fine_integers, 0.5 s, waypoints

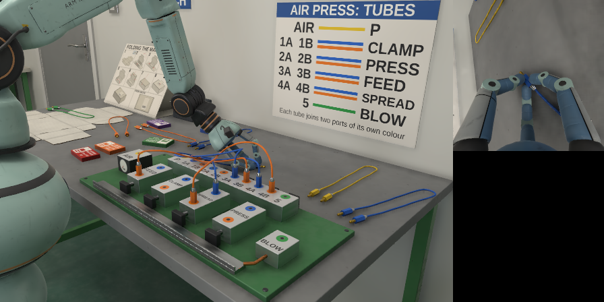R 512 -274 1, 26 -69 -68, -25 63 -73, 11, tips 0 -16 147, 13 3 144, -12 2 144. Base. Camera -382 -778 406, 78 52 -34, 55 -83 0
51179,-27392,57,-5159,27061,-11851,1103,0,-1578,14661,1252,261,14380,-1172,246,14364,0,0,0

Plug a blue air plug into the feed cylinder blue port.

51200,-27404,1343,-5336,27053,-11776,914,0,-1563,14661,1057,671,14491,-766,643,14361,-13,28,0
